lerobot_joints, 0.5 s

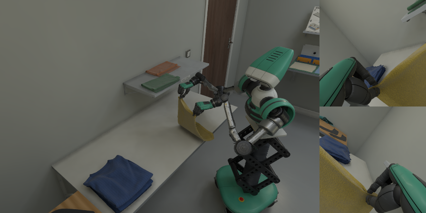R joints 47 37 -17 112 49 -70 8, 589 -170 308, 42 19 -89, 79 40 46, 0, tips 13 33 124, 17 48 125, 6 45 63, -10 43 56, -22 42 51. L joints 55 23 -41 127 5 -102 49, 522 75 309, 46 1 -89, -88 -6 -46, 0, tips 15 -36 124, 17 -51 125, 6 -45 63, -10 -43 56, -22 -42 51. Torso joints 261. Base. Camera 788 1333 1170, -2 -85 -53, -100 4 -2
{"right_j1.pos": 47.0, "right_j2.pos": 37.4, "right_j3.pos": -16.5, "right_j4.pos": 112.2, "right_j5.pos": 48.5, "right_j6.pos": -69.8, "right_j7.pos": 7.6, "right_grip.pos": 0, "right_thumb_x.pos": 13.5, "right_thumb_y.pos": 32.9, "right_thumb_z.pos": 124.4, "right_index_x.pos": 17.3, "right_index_y.pos": 48.4, "right_index_z.pos": 124.8, "right_middle_x.pos": 6.4, "right_middle_y.pos": 44.8, "right_middle_z.pos": 62.5, "right_ring_x.pos": -10.0, "right_ring_y.pos": 43.0, "right_ring_z.pos": 56.0, "right_little_x.pos": -21.6, "right_little_y.pos": 41.6, "right_little_z.pos": 51.0, "left_j1.pos": 55.1, "left_j2.pos": 22.9, "left_j3.pos": -40.6, "left_j4.pos": 126.5, "left_j5.pos": 4.6, "left_j6.pos": -101.6, "left_j7.pos": 48.7, "left_grip.pos": 0, "left_thumb_x.pos": 15.2, "left_thumb_y.pos": -35.7, "left_thumb_z.pos": 124.5, "left_index_x.pos": 17.0, "left_index_y.pos": -50.5, "left_index_z.pos": 125.4, "left_middle_x.pos": 6.5, "left_middle_y.pos": -45.0, "left_middle_z.pos": 62.9, "left_ring_x.pos": -10.0, "left_ring_y.pos": -43.2, "left_ring_z.pos": 55.7, "left_little_x.pos": -22.1, "left_little_y.pos": -42.1, "left_little_z.pos": 50.8, "t1.pos": 260.8, "forward.pos": 0.0, "left.pos": 0.0, "turn_left.pos": 0.0}

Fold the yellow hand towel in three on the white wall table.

{"right_j1.pos": 56.0, "right_j2.pos": 35.2, "right_j3.pos": -17.2, "right_j4.pos": 117.1, "right_j5.pos": 42.8, "right_j6.pos": -77.6, "right_j7.pos": 17.3, "right_grip.pos": 0, "right_thumb_x.pos": 18.0, "right_thumb_y.pos": 59.2, "right_thumb_z.pos": 114.1, "right_index_x.pos": 22.4, "right_index_y.pos": 22.5, "right_index_z.pos": 111.1, "right_middle_x.pos": 6.4, "right_middle_y.pos": 44.8, "right_middle_z.pos": 62.4, "right_ring_x.pos": -10.2, "right_ring_y.pos": 43.3, "right_ring_z.pos": 55.7, "right_little_x.pos": -21.1, "right_little_y.pos": 41.1, "right_little_z.pos": 51.6, "left_j1.pos": 61.7, "left_j2.pos": 24.8, "left_j3.pos": -31.6, "left_j4.pos": 126.4, "left_j5.pos": 15.5, "left_j6.pos": -97.9, "left_j7.pos": 40.4, "left_grip.pos": 0, "left_thumb_x.pos": 17.7, "left_thumb_y.pos": -61.7, "left_thumb_z.pos": 113.5, "left_index_x.pos": 22.1, "left_index_y.pos": -23.6, "left_index_z.pos": 111.1, "left_middle_x.pos": 6.5, "left_middle_y.pos": -44.7, "left_middle_z.pos": 63.1, "left_ring_x.pos": -10.2, "left_ring_y.pos": -43.4, "left_ring_z.pos": 55.7, "left_little_x.pos": -21.7, "left_little_y.pos": -42.1, "left_little_z.pos": 50.7, "t1.pos": 261.4, "forward.pos": 0.1, "left.pos": 0.1, "turn_left.pos": 0.0}
